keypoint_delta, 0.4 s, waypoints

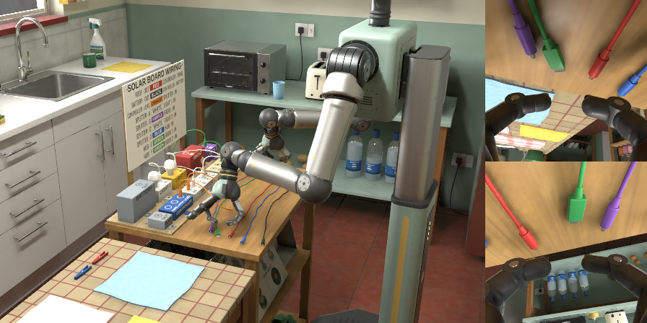R 146 899 2248, 18 89 42, -85 -7 51, 27, tips 0 -23 129, 23 103 129, 0 22 131, -23 103 129. L -62 903 1687, -13 89 -43, 98 6 -18, 27, tips 0 23 129, 23 -103 129, 0 -21 131, -23 -103 129. Base. Camera 947, 0 37 93, 100 -1 0

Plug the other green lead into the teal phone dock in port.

R465511482485504503495492513t500499500i500499500m500500500r500500500 L476514515484501506492491490t500499500i500500500m500500500r500500501 B500500500
